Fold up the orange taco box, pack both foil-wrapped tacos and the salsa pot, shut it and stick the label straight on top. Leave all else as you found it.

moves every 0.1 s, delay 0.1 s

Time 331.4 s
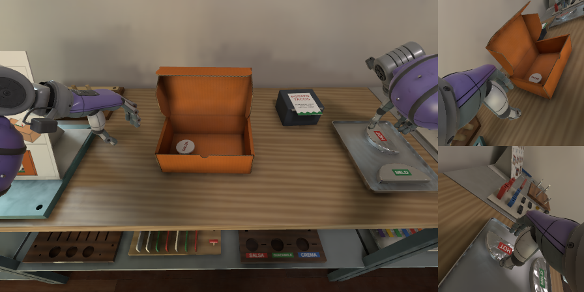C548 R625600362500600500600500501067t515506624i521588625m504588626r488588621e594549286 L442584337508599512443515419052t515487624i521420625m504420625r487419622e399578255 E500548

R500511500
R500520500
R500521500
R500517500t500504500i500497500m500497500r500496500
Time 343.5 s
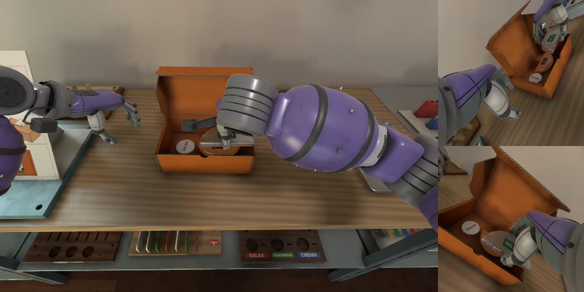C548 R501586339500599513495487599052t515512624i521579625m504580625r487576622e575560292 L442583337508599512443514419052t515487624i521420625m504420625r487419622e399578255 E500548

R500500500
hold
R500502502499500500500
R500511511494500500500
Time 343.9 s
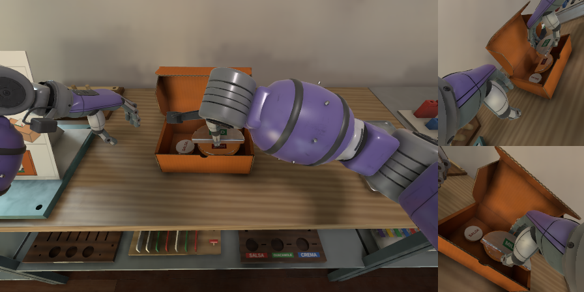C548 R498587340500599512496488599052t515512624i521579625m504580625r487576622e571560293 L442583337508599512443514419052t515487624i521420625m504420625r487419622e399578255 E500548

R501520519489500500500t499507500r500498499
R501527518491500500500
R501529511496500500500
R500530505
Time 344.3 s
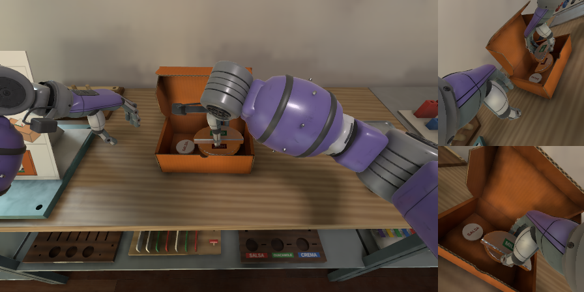C548 R498594346500600501497499600052t515512624i521579625m504579625r487576621e568561293 L442584337508599512443514419052t515487624i521420625m504420625r487419622e399578255 E500548

R500526503
R500520502e501505497
R500512501t500506500i500497500m501498500r500499500
Rt500502500i500499500m500499500r500499500
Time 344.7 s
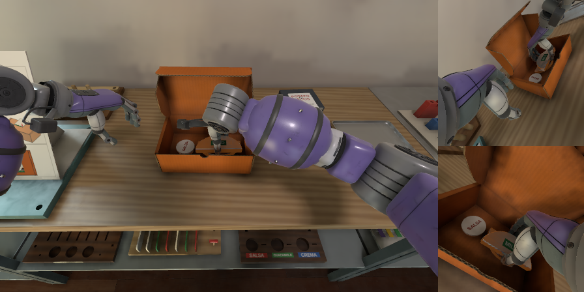C548 R498605348500600500497500600052t514512625i521579625m504579625r487576621e568565291 L442583337508599512443515419052t515487624i521420625m504420625r487419622e399578255 E500548

Rt500499500i500501500m500501500r500501500
Rt500499500i500502500m500502500r500501500
Rt500498500i500502500m500502500r500502500
Rt500498500i500503500m500503500r500503500
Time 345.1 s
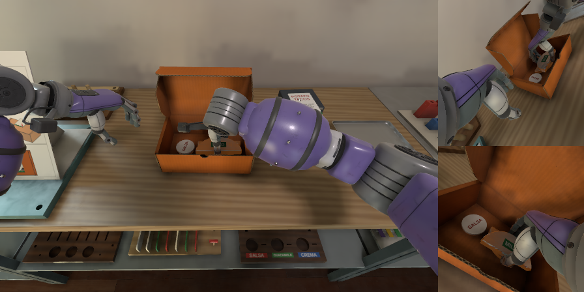C548 R498606348500600500497500600056t514510625i521581625m504581626r487577621e568565291 L442584337508599512443515419052t515487624i521420625m504420625r487419622e399578255 E500548

Rt500496500i500505500m500505500r500507500
Rt500497500i500505500r500509500
Rt500499500
Re495513494
Re489525488
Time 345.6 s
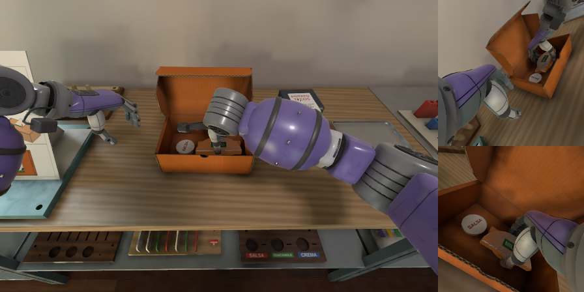C548 R498606348500600500497500600064t514507625i521586625m504586625r487586621e568565291 L442584337508599512443515419052t515487624i521420625m504420625r487419622e399578255 E500548

Re485530485
Re483528484
R500500500500500500500e480528483
Re478525483
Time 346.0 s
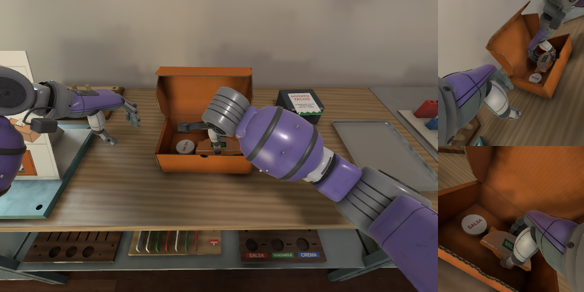C548 R498606348500600500496500600064t514507625i521586625m504586625r487587621e563577286 L442584337508599512443514419052t515487624i521420625m504420625r487419622e399578255 E500548

Re478522484
hold
Re494505496
hold
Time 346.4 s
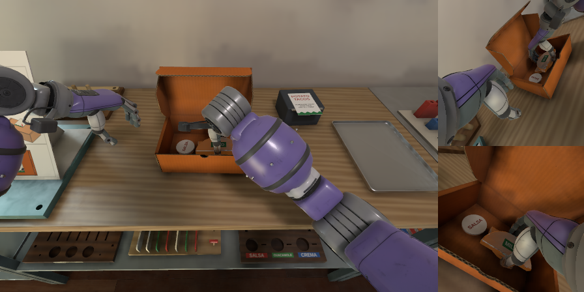C548 R498606348500600500496500600064t514507625i521586625m504586625r487587621e555585280 L442584337508599512443515419052t515487624i521420625m504420625r487419622e399578255 E500548

R500500500
hold
R500498500
R500489500e504492507
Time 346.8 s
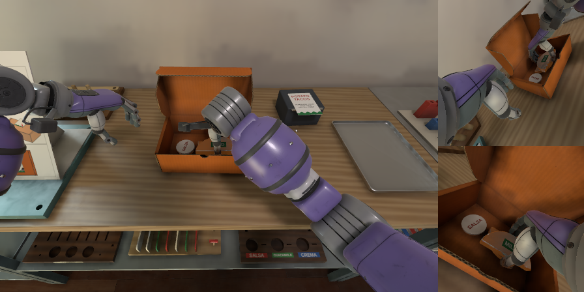C548 R498606348500600500496500600064t514507625i521586625m504586625r487587621e554585279 L442583337508599512443515419052t515487624i521420625m504420625r487419622e399578255 E500548

R500479499e509484514
R500467496e512477519
R503462489503500500500e519476517
R511464475509498500500e530486505
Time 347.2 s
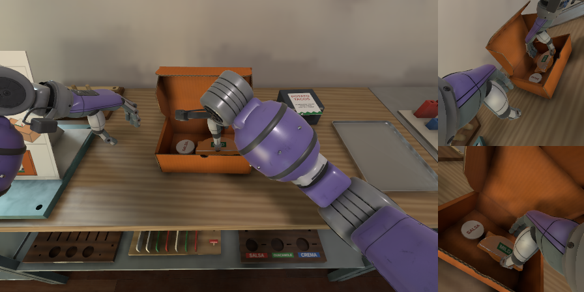C548 R498595346500600501497499600064t514507625i521586625m504586625r487587621e557580284 L442584337508599512443514419052t515487624i521420625m504420625r487419622e399578255 E500548

R524475465513496500500e541500488 L502492502499498500500t500495500i500504500m500504500r500504500
R541485462512494501500e555507473 L510469509497491502500t500496500i500502500m500501500r500505500
R554496471507491504500t501503500i500496500m500496500r500496500e568504460 L517447515495484503500t500499500i500501500r500501500
R562505488503485510500t501504500i500495500m500495500r500495500e581496446 L520436519494481503500t500499500i500501500m500501500r500502500
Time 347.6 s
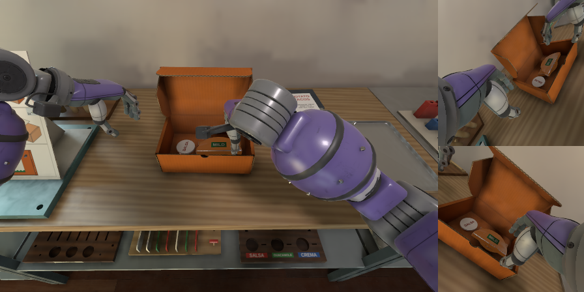C548 R511586334498598518490482598064t514507625i521586625m504586625r487587621e574578281 L445576339506599510450511414046t515483625i521422625m504422625r487423622e401576260 E500548

R559511507501480515500t500504500i500495500m500495500r500495500e577484441 L523439519493481502500t500495500i500503500m500502500e521452557
R547515526498478519500t500504500i500495500m500495500r500495500 L530448520492483502500t500498500m500503500e518443548
R538516539497478522500t500504500i500496500r500496500e527486477 L535457520492485500500t500496500m500501500e518440540
R534516545497481523500t500504500e500503496 L539474519493488499500t500501500m500501500e520453530
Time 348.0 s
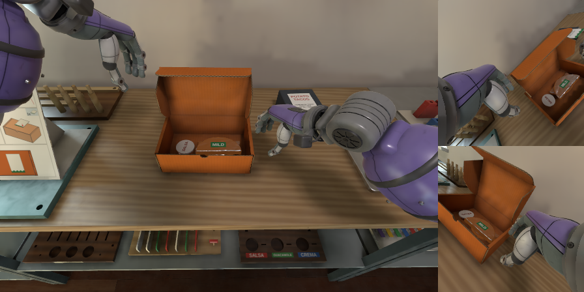C548 R531591338472595512467478592053t515512625i521580625m504579626r487580621e603573261 L455552347502600499474500404041t515481625i521425625m504424625r487424622e408557283 E500548

R532516544497483521500t500500499e481514512 L541487517494491497500m500501500e527470524
R522517542498484519500t500505500i500496500m500498500 L543494515494493497500e534483521
R508517539498487515500t500502500i500499500m500499500 L542499514494494496500e536490518
R497516537499490511500t500504500i500498500m500499500 L543500514495495496500
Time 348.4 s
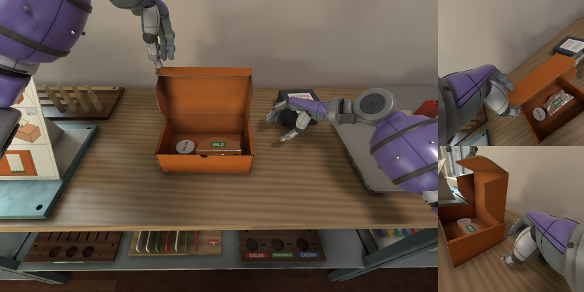C548 R540597355444583497452471583046t515516624i521576625m504577626r487579621e598575265 L473546353506599490486490401042t515481625i521425625m504425625r487424622e420542294 E500548

R484515534500494506500t500499500i500502500m500501500 L548500515494494496500
R477513527500498502500t500499500 L553500516493494496500
R484508516 L555500517493493495500e545475510
R495504505 L549501515494494496500e537470506
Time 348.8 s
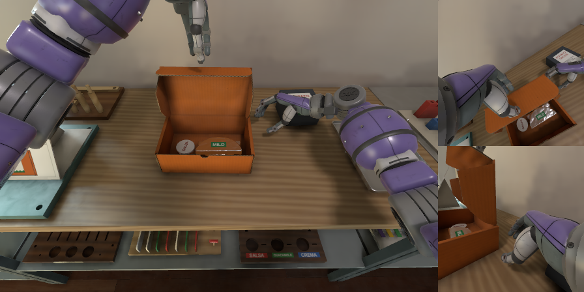C548 R534602368438578492448467579046t515516624i521577625m504578626r487579621e582574280 L494546360513597480494481402042t515482625i521425625m504425625r487424622e438537301 E500548

R500501500 L529499509497496497500e520479502
hold
hold
hold
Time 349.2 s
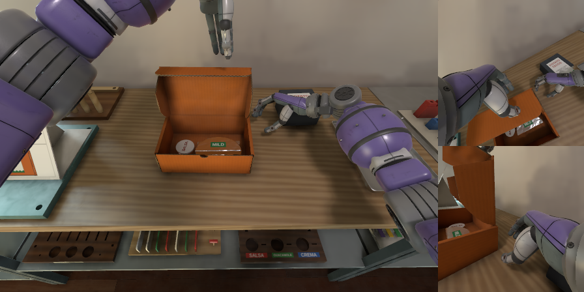C548 R533603368438578492449467579047t515516624i521578625m504578626r487579621e580573281 L504546363517596477498477403042t515482625i521425625m504425625r487424622e448528302 E500548

L500500500500500500500
hold
R501500500
hold
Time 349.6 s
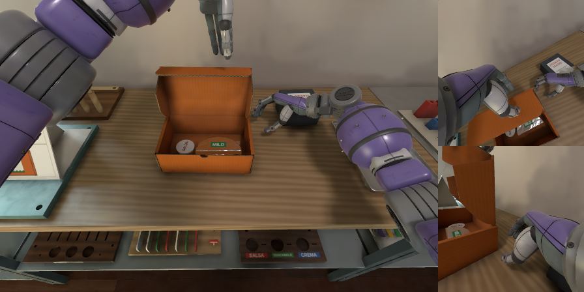C548 R533603368438578492449468579047t515516624i521578625m504578626r487579621e580573281 L504546363517596477498477403042t515482625i521425625m504425625r487424622e448528302 E500548

hold
R499501500 L500502500
R490504499 L500513499
R480508498 L499525497499500500500
R475510497500499500500 L499529494500500500500
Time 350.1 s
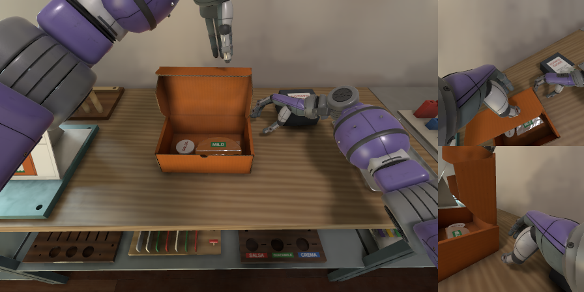C548 R531604368438578492449467579047t515516624i521578625m504578626r487579621e580574281 L504550363517596477498477403042t515482625i521425625m504425625r487424622e447530302 E500548

R478509496 L499524491504500500500
R486505491 L500517486511500502500
R495502488 L500513481517500503500
R500500492 L500510479520500503500
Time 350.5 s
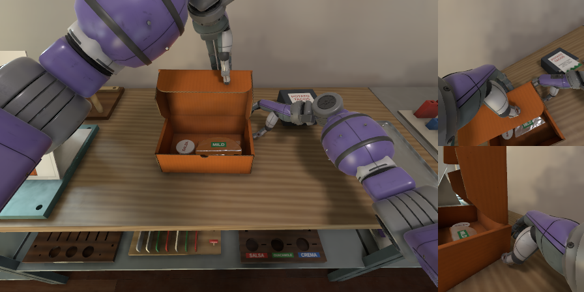C548 R523607365439578492448468579047t515516624i521578625m504578626r487579621e577577280 L504559358515598487499487401042t515482625i521425625m504425625r487424622e441539301 E500548

L501510478522500504500
L501511478523500504500t500499500
L500512479523499504500
L500514481522499504500e487514492
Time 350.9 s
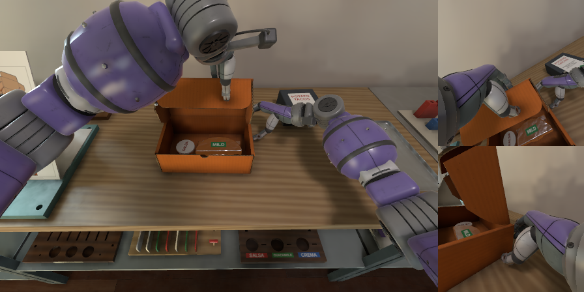C548 R523607364439578492448467579047t515516624i521578625m504578626r487579621e579579278 L504563350510598519499519402042t515481625i521425625m504425625r487424622e432548297 E500548

L501516481522498504500t499500500
L501517482522498504500
L500518483522498504500
L500519484522498503500
